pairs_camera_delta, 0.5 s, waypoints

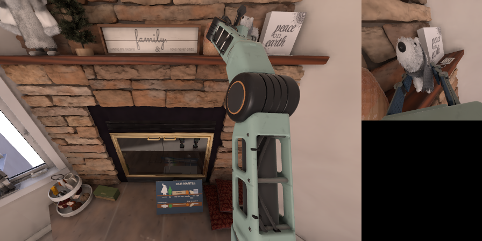R 335 -407 615, 72 -29 63, 70 35 -62, 55. Base. Head 0 31. Camera 1292, 0 -86 -51

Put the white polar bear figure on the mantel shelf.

position x=+13 y=+4 z=+35 rotation rx=+0.2 ry=-2.5 rz=-1.3 grip=-2 | base forward=+0 left=+0 turn_left=+0.0
